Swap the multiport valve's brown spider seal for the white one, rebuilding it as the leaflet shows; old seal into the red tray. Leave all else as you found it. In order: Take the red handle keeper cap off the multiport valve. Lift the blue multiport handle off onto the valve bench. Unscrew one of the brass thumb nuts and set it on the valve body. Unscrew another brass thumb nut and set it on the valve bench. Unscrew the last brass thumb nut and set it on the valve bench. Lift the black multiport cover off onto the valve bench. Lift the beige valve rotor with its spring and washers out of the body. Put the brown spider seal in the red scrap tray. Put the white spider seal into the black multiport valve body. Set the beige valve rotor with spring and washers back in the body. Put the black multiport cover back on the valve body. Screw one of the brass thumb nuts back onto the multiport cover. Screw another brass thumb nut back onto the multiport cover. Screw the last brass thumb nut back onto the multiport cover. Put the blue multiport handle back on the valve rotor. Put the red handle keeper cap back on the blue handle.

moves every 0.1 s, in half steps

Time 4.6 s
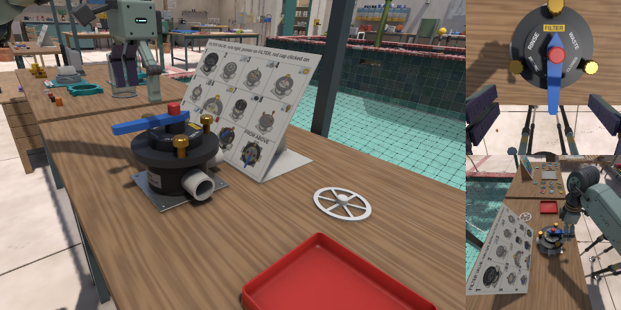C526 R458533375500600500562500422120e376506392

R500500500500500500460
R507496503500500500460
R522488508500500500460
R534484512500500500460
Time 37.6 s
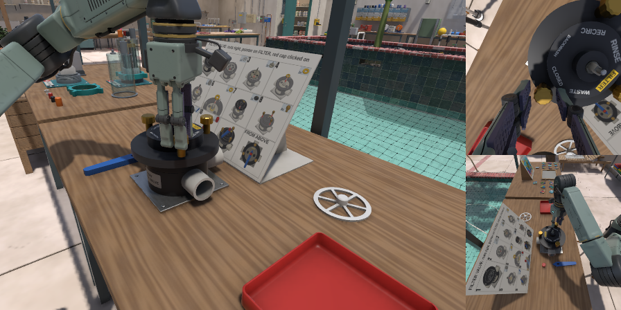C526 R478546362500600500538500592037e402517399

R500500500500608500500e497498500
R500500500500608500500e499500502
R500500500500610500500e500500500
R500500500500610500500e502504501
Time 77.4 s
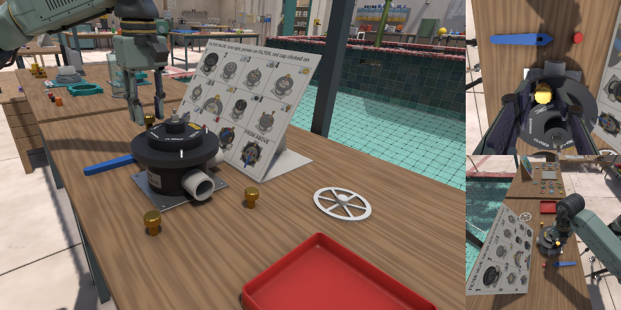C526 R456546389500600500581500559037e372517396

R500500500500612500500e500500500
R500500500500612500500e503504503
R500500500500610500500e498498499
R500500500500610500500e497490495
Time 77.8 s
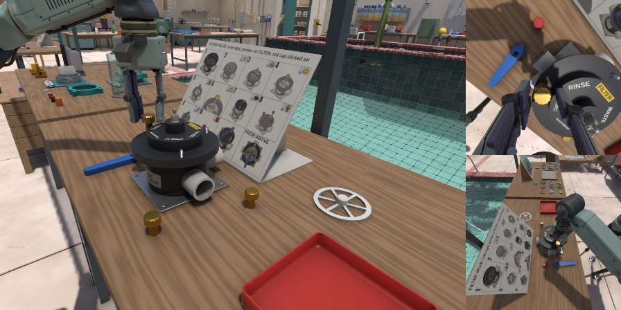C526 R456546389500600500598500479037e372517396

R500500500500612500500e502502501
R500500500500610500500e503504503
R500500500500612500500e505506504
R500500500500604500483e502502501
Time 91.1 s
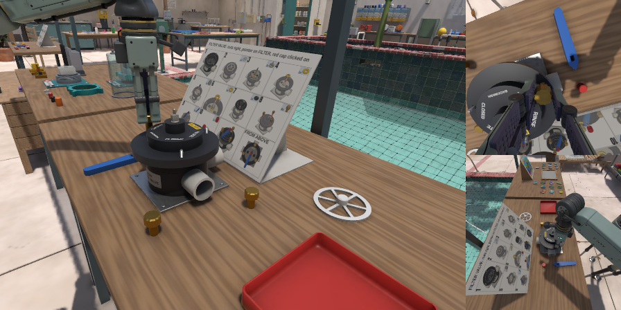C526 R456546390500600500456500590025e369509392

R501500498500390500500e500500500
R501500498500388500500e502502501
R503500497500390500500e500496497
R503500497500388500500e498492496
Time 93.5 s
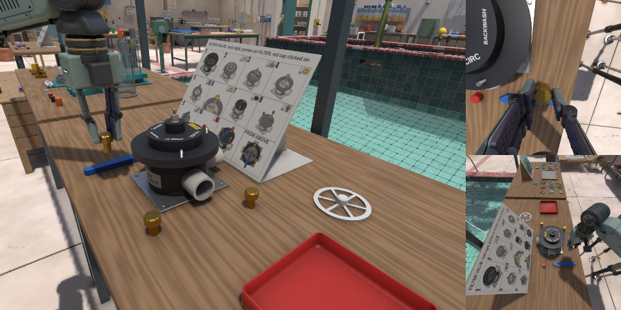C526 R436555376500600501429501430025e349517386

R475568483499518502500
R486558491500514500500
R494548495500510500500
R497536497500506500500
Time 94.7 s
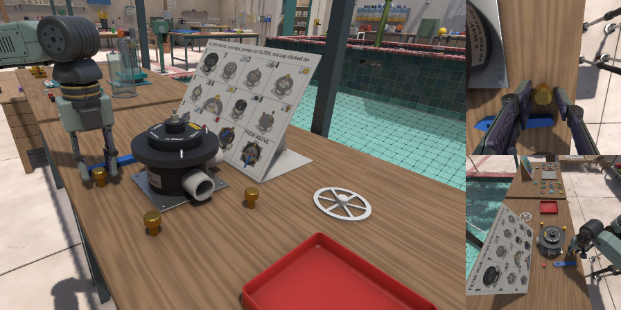C526 R432572374500600500421500439037e344526387

R500480500
R500458503500506500519
R501442508500540500500e507476495
R503438515500574500500e511480499
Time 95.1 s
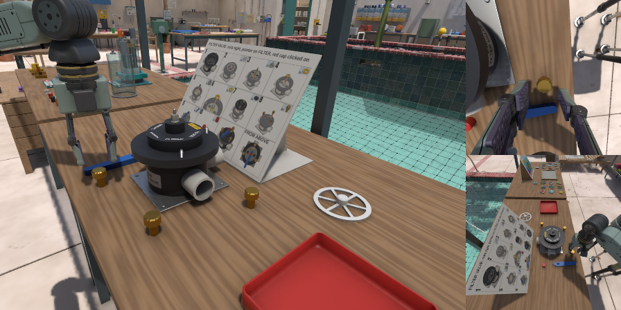C526 R432562375500600500410500456048e345523386

R505438525500590500500e516482503
R507440536500596500500e516476500
R507446545500594500500e517474498
R511450550500594500500e520482504
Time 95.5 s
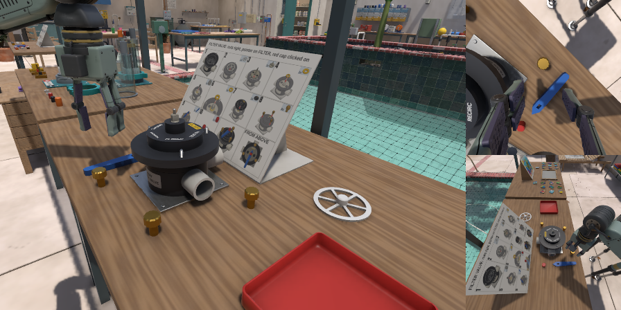C526 R434549384500600500403501525056e348518386

R514456553500594500500e525484507
R514458555502596501500e525478505
R516458557503596500500e530486511
R520460555501594498500e534488512
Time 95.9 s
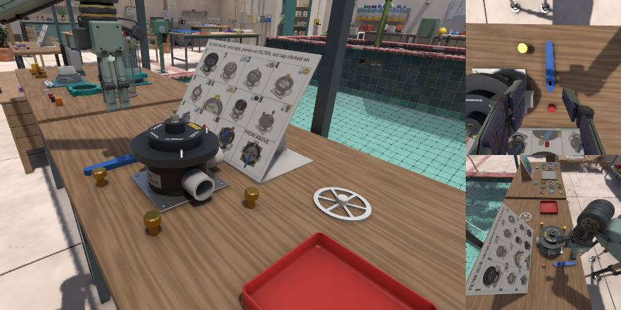C526 R437539396500600500444501583056e354515388

R523462555500594500500e536480509
R525462551502594501500e543486514
R535462546503594500500e548480511
R542464540501594498500e555482511
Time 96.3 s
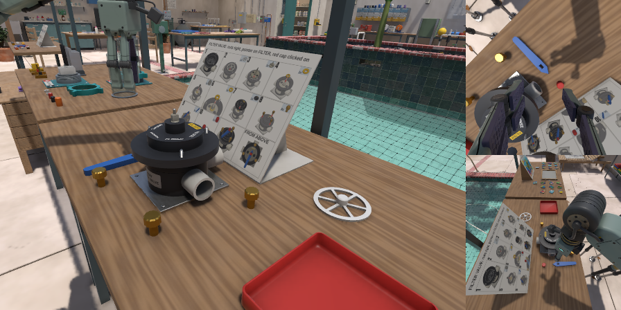C526 R444531407500600500512500599056e363511391

R550466520501596498500e561480511
R557472500503596500500e557478505
R557482477503594500500e552482503
R556490460501594498500e547490505
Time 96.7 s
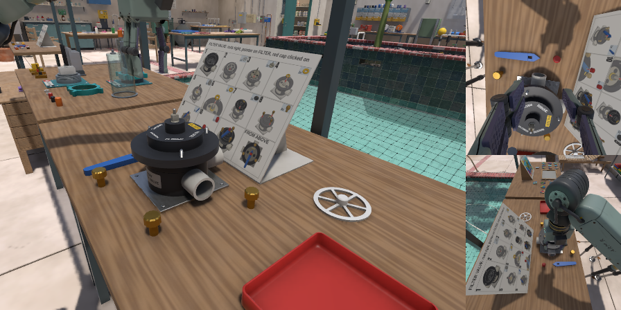C526 R456526405500600500575500567056e376507392

R549498449500594500500e541498507
R544506443500594500500e536504509
R541512440500594500500e534512512
R535516441498592499500e534518515
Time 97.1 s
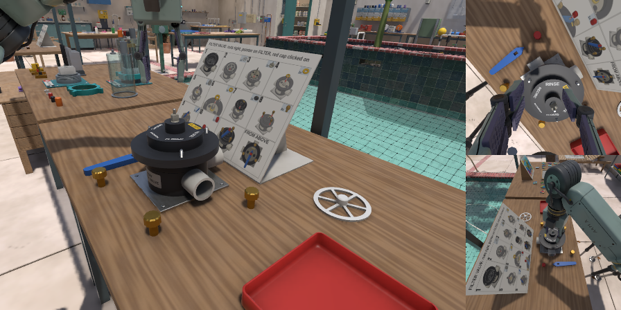C526 R465527392500600501600500501056e385508394

R532522441498594499500e536524516
R527528447500590500500e533524514
R523534456500582500500e516510505
R518538465498572499500e512514507
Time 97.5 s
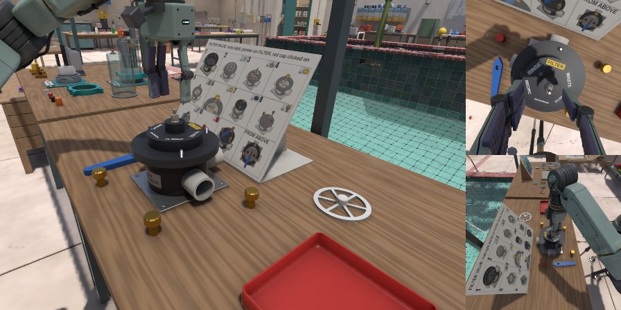C526 R471534382500600501581500441056e391512397

R509534479498558499500e506516508
R505528491500542500500e494502501
R501516498500522500500e491492495
hold
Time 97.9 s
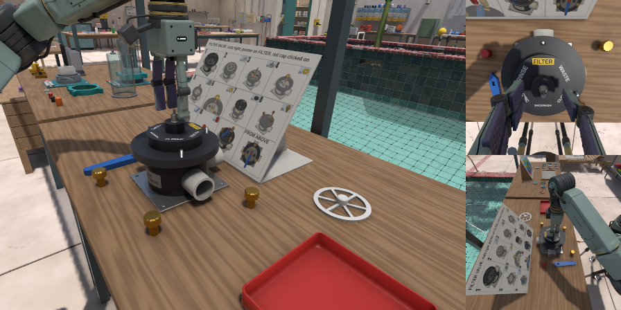C526 R472539380500600501562500421056e391513397

hold
hold
R500518500
R500536500
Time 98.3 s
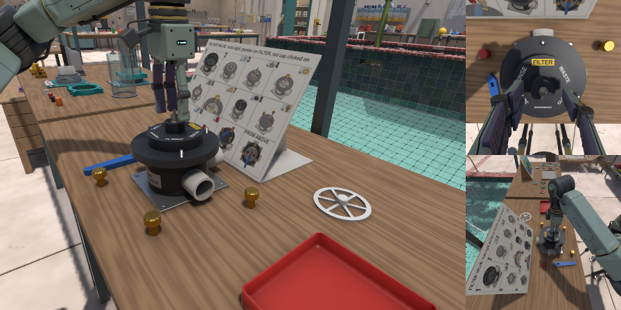C526 R472541380500600500562500422056e390513397

R500538500
R500530500499502502475
R500516500
R500504500500498500500
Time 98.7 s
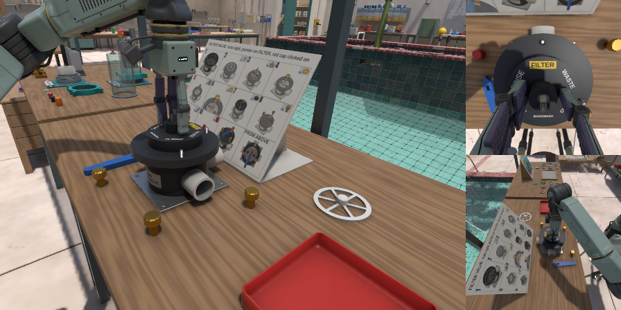C526 R472547380500600500561500421045e390517399

hold
hold
R500500500
hold
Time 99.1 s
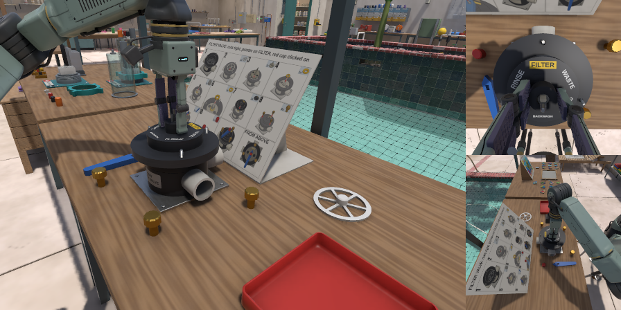C526 R472547380500600500562500422038e390517399

R500496500
R500480500500500500490
R500458500
R500436500
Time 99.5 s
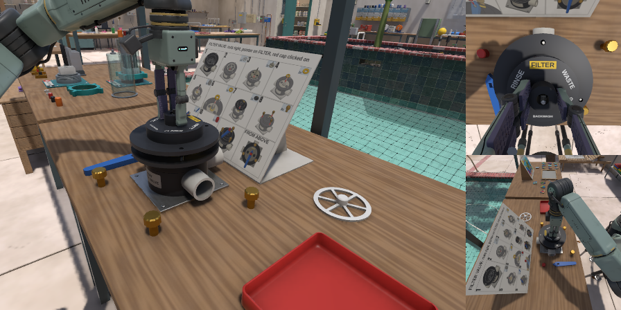C526 R472541380500600500562500422038e390515398

R500420500
R500420500e512458479
R496430502500498500500e506460479
R489442514500494500500e492466481
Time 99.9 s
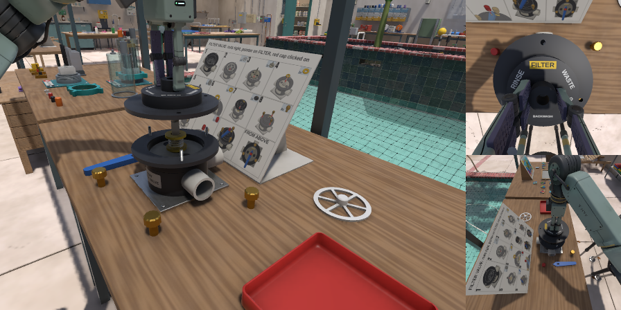C526 R472524380500600500563500422038e393507394

R479460529500492500500e475472483
R465484549500490500500e460486488
R453500565500486500500e447502496
R445516574500484500500e443516503
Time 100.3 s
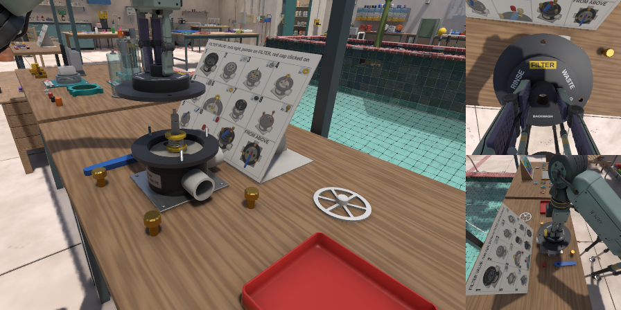C526 R463522392500600499570499429038e385504392

R444528575502484501500e444524506
R445536574502484501500e448530507
R445540574500484500500e449532505
R446544572500484500500e452532505
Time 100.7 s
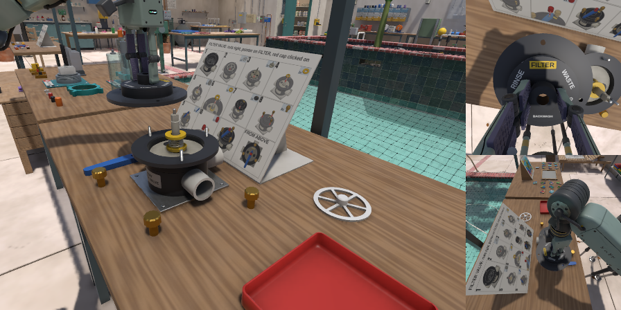C526 R451531409500600499578499438038e373510393

R448546571502484501500e456532503
R449550569502484501500e457516493
R449554569500484500500e455506486
R450554565500484500500e461514491
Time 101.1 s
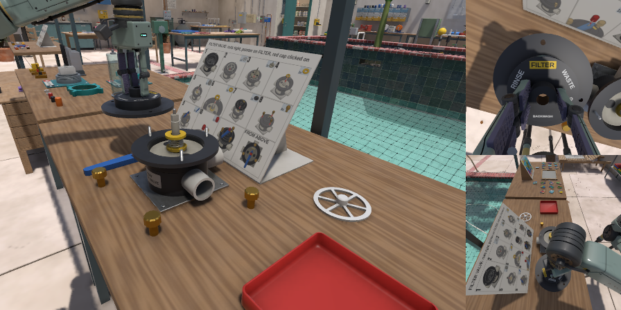C526 R441541422500600500584500446038e363514392

R454558563500484500500e467528499
R458562558500486500500
R460562552502486501500
R467560543502486501500
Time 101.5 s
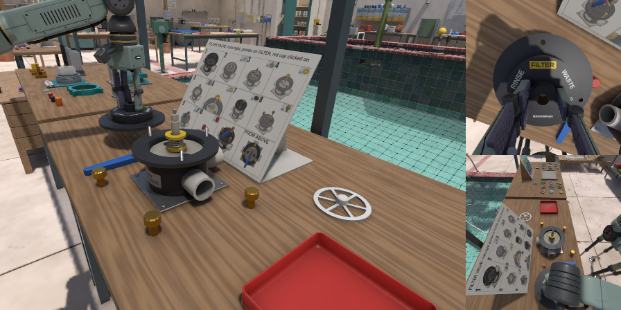C526 R430556436500600500591500458038e357521393

R476558532501488498500
R486552520500492500500
R492542509500494500500
R497530503
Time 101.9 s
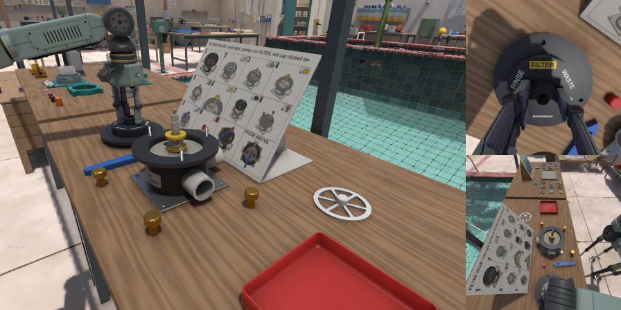C526 R427567440500600500593500463038e354528393

R499522502
R500510500
R500504500500500500518
hold
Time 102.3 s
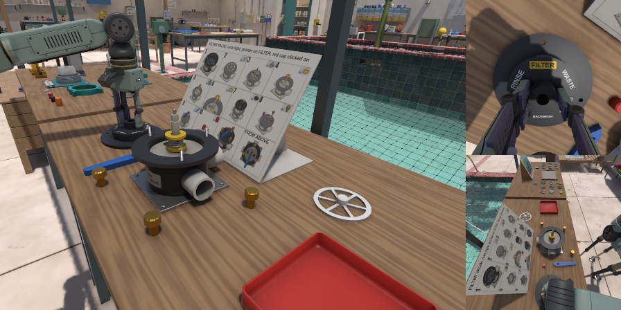C526 R427570441500600500593500463042e353529393

hold
hold
hold
hold
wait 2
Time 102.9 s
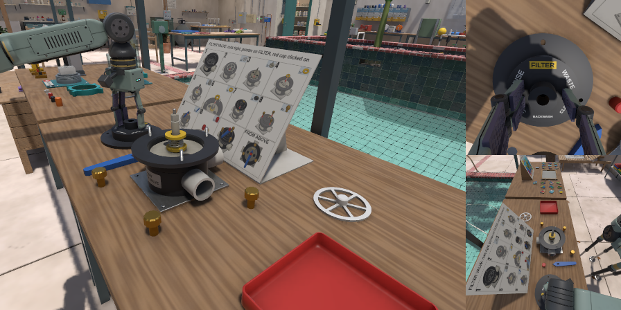C526 R427570441500600500593500463056e353529393

R500478500
R503454497
R510440485502504501500
R520438472500510500478
